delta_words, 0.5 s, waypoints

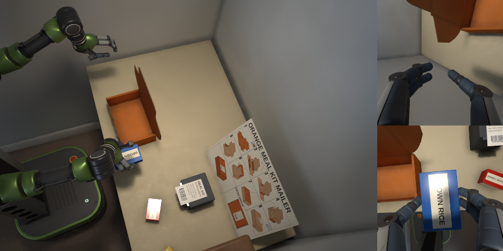R -130 1161 363, 35 93 13, 36 0 -93, 65, tips 0 -41 145, 12 41 147, -12 41 147. L -223 1065 784, 67 70 26, -65 72 -25, 29, tips 0 24 145, 12 -23 147, -12 -23 147. Base. Camera 2106, 9 91 40, 100 -10 0

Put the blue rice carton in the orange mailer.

R left 15 down 32 away 205 tipaway 0 close 14t500510499i500493499m500493499 L right 1 down 1 away 1 tipaway 0 open 1t500500500i500500500m500500500
